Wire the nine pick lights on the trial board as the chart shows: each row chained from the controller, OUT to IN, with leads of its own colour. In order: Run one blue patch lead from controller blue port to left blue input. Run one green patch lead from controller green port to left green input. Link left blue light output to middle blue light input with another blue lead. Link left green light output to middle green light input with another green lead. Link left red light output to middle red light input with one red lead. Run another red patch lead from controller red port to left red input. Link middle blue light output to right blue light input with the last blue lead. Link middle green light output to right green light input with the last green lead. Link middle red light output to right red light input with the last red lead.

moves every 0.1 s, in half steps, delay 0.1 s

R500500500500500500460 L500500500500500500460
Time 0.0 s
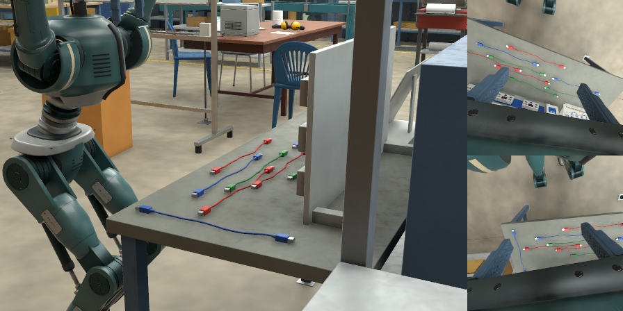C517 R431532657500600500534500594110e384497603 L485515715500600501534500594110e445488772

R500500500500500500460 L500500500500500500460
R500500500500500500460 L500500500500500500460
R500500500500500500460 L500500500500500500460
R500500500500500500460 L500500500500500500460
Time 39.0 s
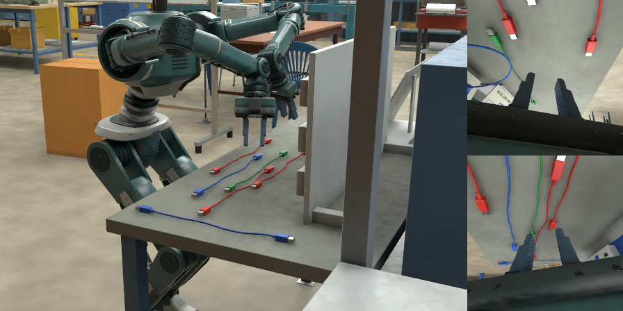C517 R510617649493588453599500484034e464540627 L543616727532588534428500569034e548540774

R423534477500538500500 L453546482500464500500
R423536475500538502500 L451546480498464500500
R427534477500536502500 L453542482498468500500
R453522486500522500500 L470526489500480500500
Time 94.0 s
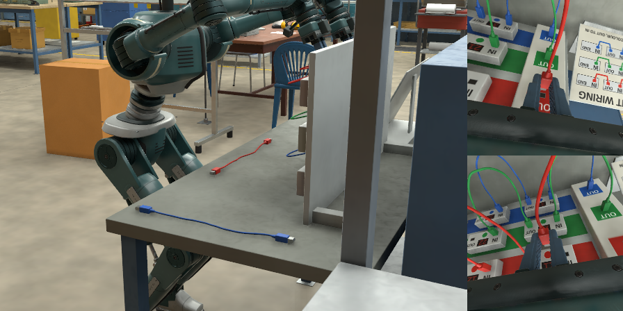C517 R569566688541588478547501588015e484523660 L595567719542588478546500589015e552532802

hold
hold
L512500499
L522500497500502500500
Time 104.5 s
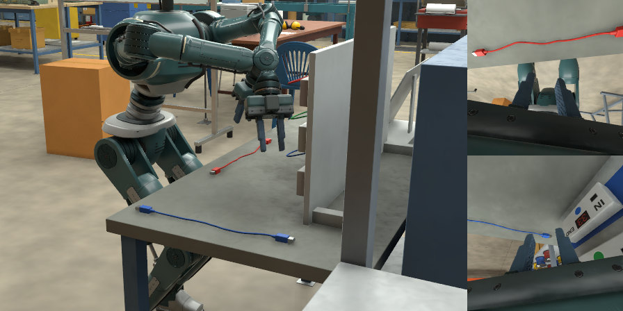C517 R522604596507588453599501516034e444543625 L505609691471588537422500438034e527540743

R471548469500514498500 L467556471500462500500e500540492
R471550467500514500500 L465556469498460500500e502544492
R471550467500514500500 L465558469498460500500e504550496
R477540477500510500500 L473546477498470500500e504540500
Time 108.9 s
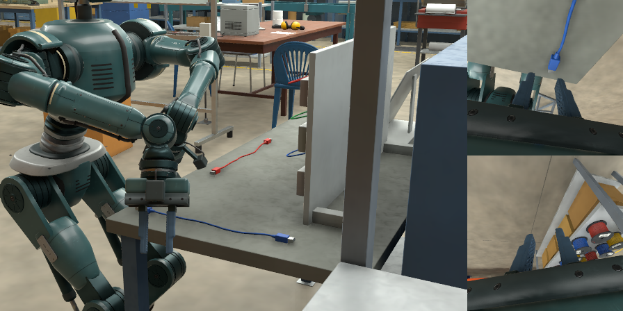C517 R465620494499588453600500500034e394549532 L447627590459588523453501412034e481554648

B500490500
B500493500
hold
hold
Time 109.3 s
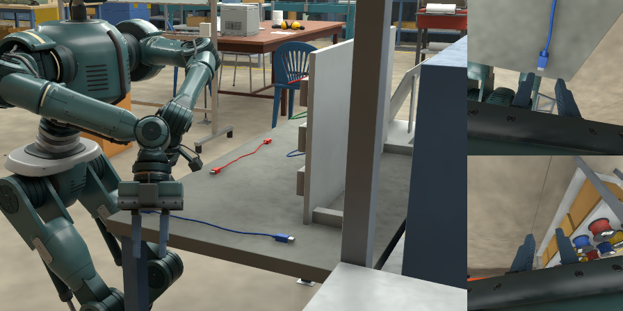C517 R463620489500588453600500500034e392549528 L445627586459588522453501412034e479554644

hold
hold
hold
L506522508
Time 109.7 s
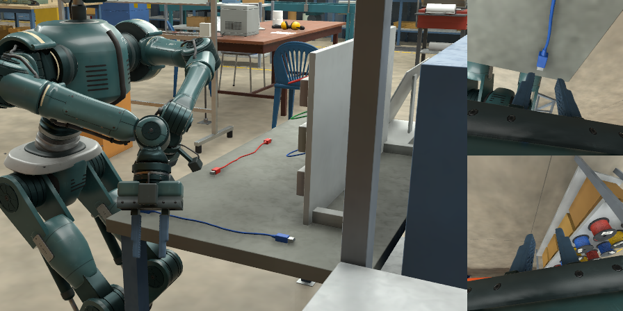C517 R463620490499588453600500500034e392549528 L445627586459588522453500412034e479554644

L511542514
L509546512
L504536506
L502526502
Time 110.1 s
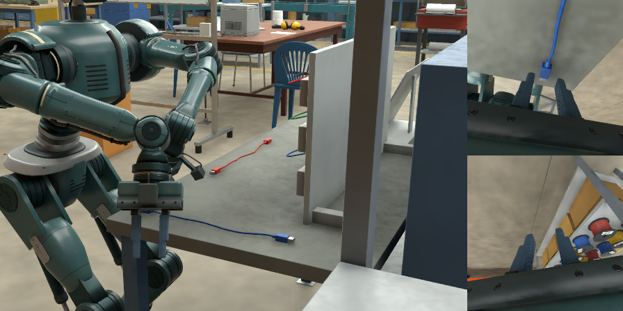C517 R463620490499588453600500500034e392549528 L447633588459588523453500412034e480558645

L500518500
Le500514500
hold
hold
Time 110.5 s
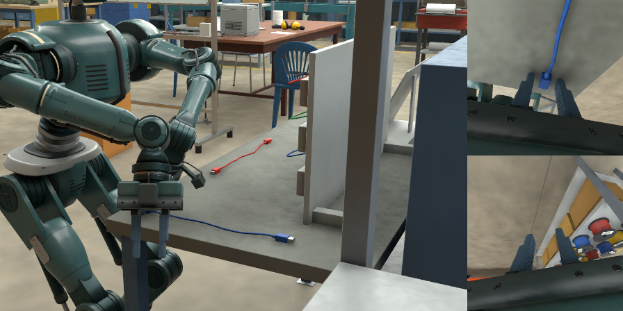C517 R463620490500588453600500500034e392549528 L447637588459588523453500412034e480561645

hold
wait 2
L502500502
hold
hold
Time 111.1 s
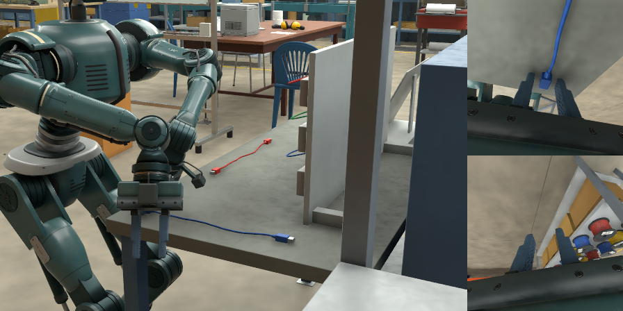C517 R463620490499588453600500500034e392549528 L447637588459588522453500412034e480561645

hold
L500500500500500500466
hold
hold
hold
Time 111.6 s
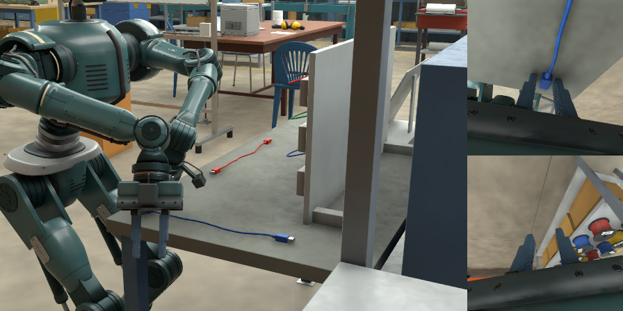C517 R463620490499588453600500500034e392549528 L447637588459588522453500412022e480561645

hold
hold
L508488504500506500500
L522468511500516500500
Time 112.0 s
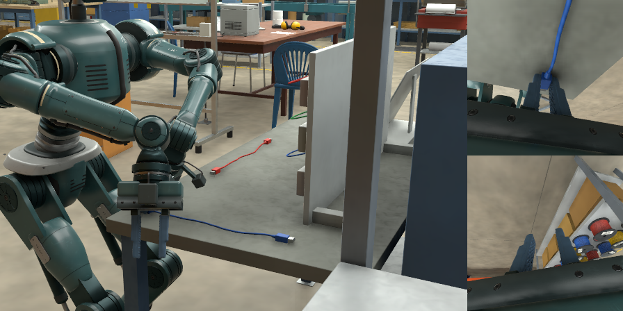C517 R463620490499588453600500500034e392549528 L447637588459588522453500412015e480561645

L545462520500526500500
L567478529500530500500
L581494533502530500500
L588498536502530500500
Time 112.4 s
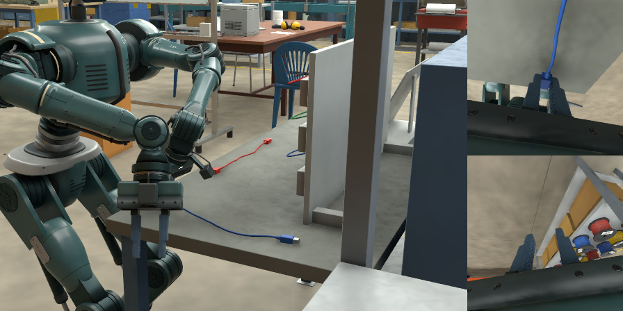C517 R463620490500588453600500500034e392549528 L456632592463588528439500421015e483558647

R511502522 L586498540500530500500
R533504559 L584498544500530500500
R550504588 L578498551500532500500
R554504596 L575498557500532498500
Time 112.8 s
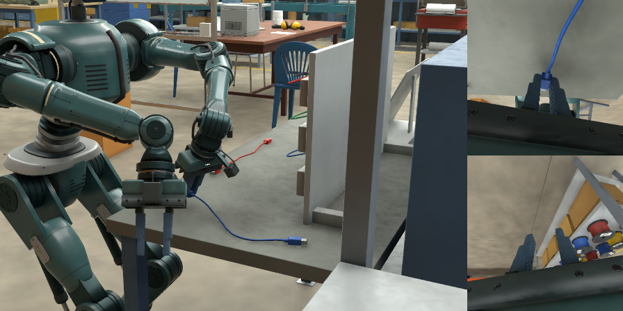C517 R467620497500588452600500500034e397549529 L476631602471588537422500438015e489557653

R552506596 L567498565500532498500
R552506596502498500500 L561500571502530500500
R552506596 L555498576502530500500
R552506596 L549498578502530500500e532474555
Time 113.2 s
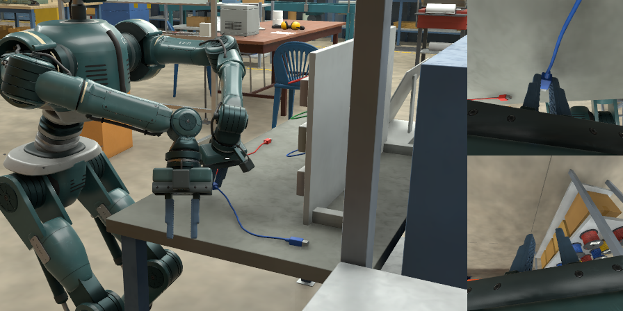C517 R478621517500588453600500500034e409549533 L490631616480588543410500457015e496553664

R552506596e568498537 L547500580500530500500e530468557
R552506594 L547500580500530500500e527470559
R552504594 L547498580500530500500e527480563
R552506596 L545498580502530500500e523482563
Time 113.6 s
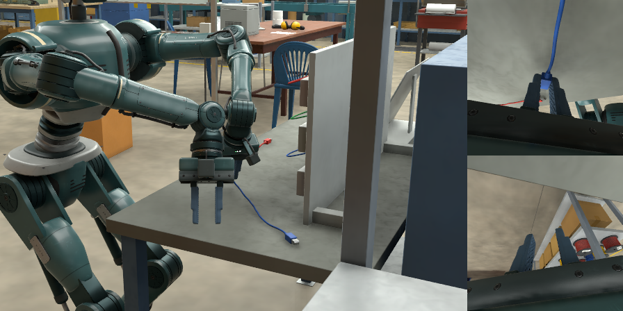C517 R487622535500588453600500500034e420549539 L498631631489588546403500476015e501548673

R552504596 L545500580502530500500e519480563
R552506596 L545500580500530500500e515478563
R552506594 L547498580500528500500e513482568
R552506596502498500500 L545498580502528500500e515504579
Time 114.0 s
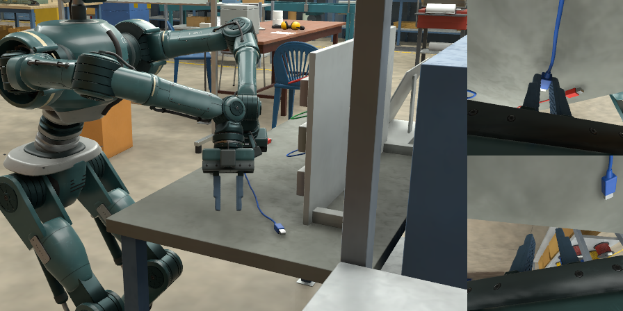C517 R500624558500588453600500500034e437552555 L509631650500588547400500500015e506543691

R550506596 L545500580502530500500
R552506596 L545500580500530500500e508510584
R539504574 L537500560500522500500e503512570
R520500537 L517500531e501514534
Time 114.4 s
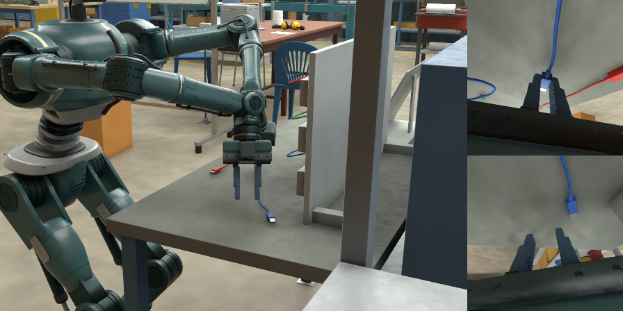C517 R510625578500588453600500501034e447556571 L518631667510588546402500521015e507545708

L504500506
hold
hold
hold
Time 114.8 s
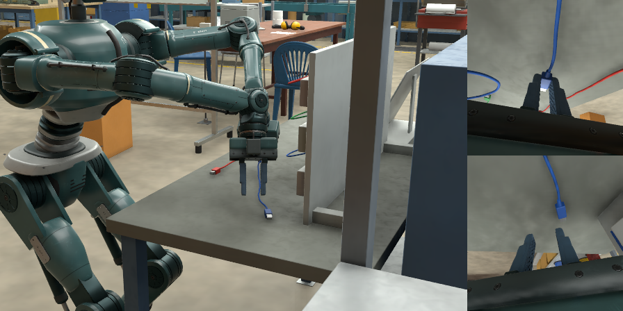C517 R511625580500588453600500501034e448556572 L520631668511588546403500523015e507546709

R524520499500494500500
R544538498500488500500 L500500500500502500500
R544548500500488500500
R532544501500492500500 L500500500500500500500
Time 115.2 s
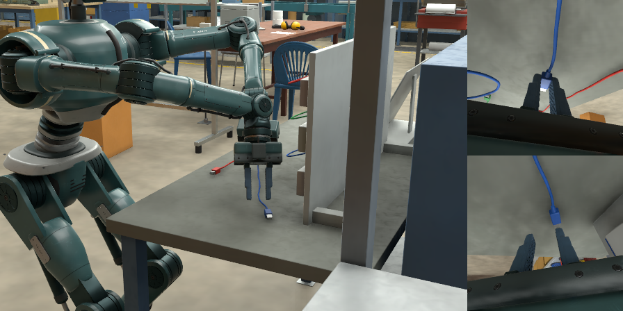C517 R516629580502588453600500505034e449559576 L520631668511588546403500524015e507546709

R516536501
R506526500
hold
R500504500
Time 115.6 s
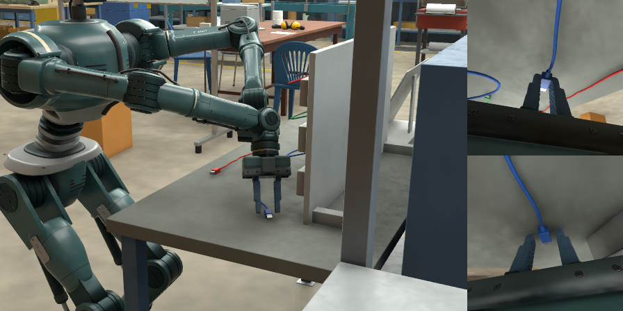C517 R520637580504588453600501509034e451565582 L520631668511588546403500524015e507546709

hold
hold
R500500500500500500466
hold
hold
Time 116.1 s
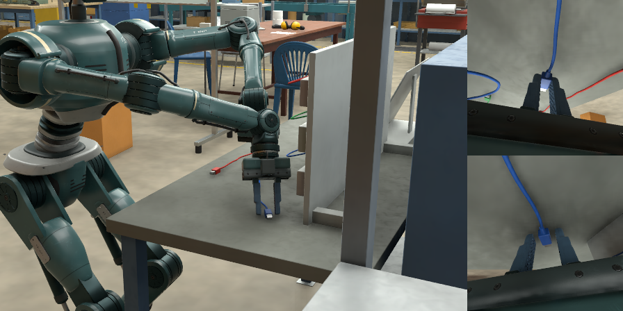C517 R520637580504588453600500509024e451565582 L520631668511588546403500524015e507546709

hold
hold
hold
R502490500500492500500 L500498500500502500500
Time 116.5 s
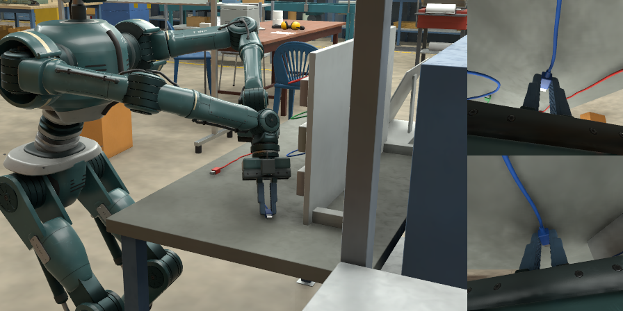C517 R520637580504588453600500509015e451565582 L520631668511588546403500524015e507546709

R504472500500476498500 L500496500500504500500
R504460500500466498500 L504494500500510500500
R500462502500466500500 L510492496500518500500
R498472504500472500500 L516492491500526500500
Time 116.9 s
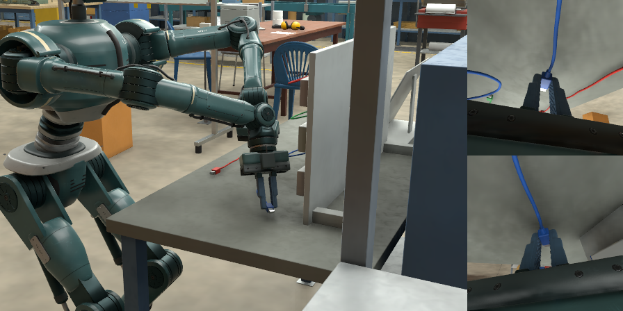C517 R521632580511588454597500523015e450561576 L520630668513588546404500527015e507545709

R498480506500478500500 L519492487500534500500
R496488508500482500500 L521490483500538500500
R496490508500484500500 L521490481500540500500
R494492508500484500500 L521490481500538500500
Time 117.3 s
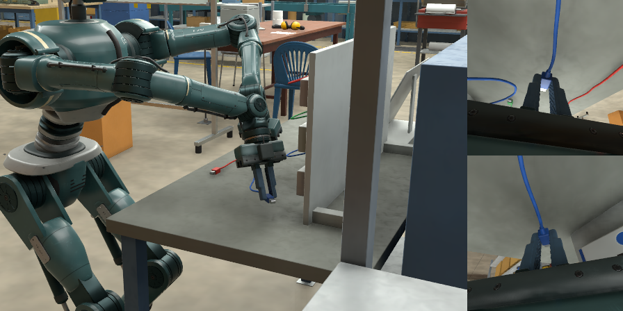C517 R520627582520588457591500541015e447556570 L524628665524588540414500551015e507543709

R494492510500484500500 L521490481500538500500
R495490512500484500500 L521490479500538500500
R495490512500484500500 L521492479500538498500
R495490512500484500500 L521492477500538498500
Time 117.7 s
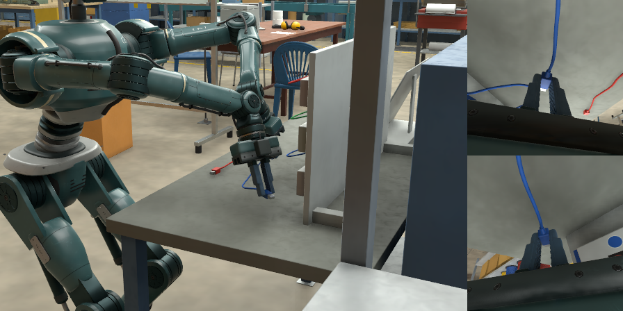C517 R519626584524588459586500550015e446554568 L528626662533588533429500571015e507542710

R495492514500484500500 L521492475500538500500
R495492516500484500500 L521490475500538500500e496486502
R495490516500484500500 L521490473500538500500
R495490516500486500500 L519490471500540500500
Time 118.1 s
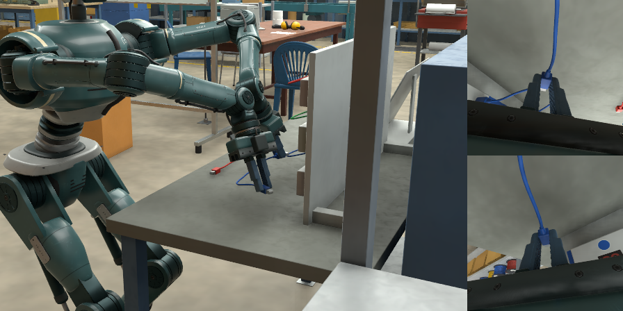C517 R518624587529588462580500560015e445552566 L533625657542588523452500588015e506540711

R495490520500486502500 L519490471500538500500
R495492522500484502500 L519492469500538500500
R495492522500484500500 L519492467500538500500
R497490522500484500500 L517490465500538500500
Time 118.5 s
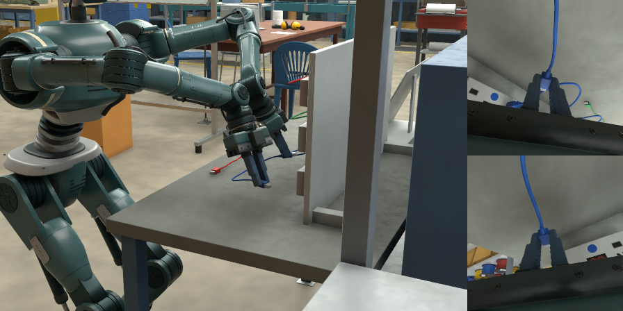C517 R517622591532588466573500569015e444550565 L537623651546588511478500598015e506539711

R497490526500484500500 L515490465500538500500
R497490528500484500500 L514490463500538500500
R497492528500484500500 L516490461500538500500
R501492526500482500500 L514492461500538500500
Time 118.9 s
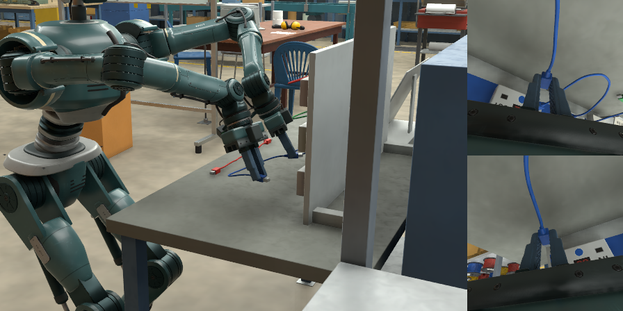C517 R516620596536588470564500577015e444549565 L540621643547588498506499600015e506539712

R505492524500482500500 L514492461500538500500
R519492515502480500500 L520492459500540500500
R536494502502478498500 L530494459498540500500
R536498494500482498500 L529498469498530500500
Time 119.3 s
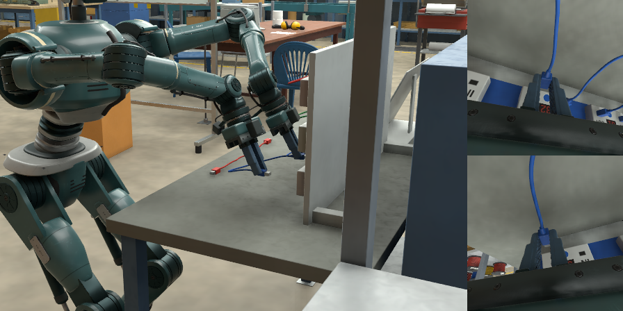C517 R519618601540588476551500586015e444548565 L545619634544588483538499593015e506540710

R520500497 L515500483e500496492
R504500500500498500500 L504500496500504498500e500494494
L500498500
hold
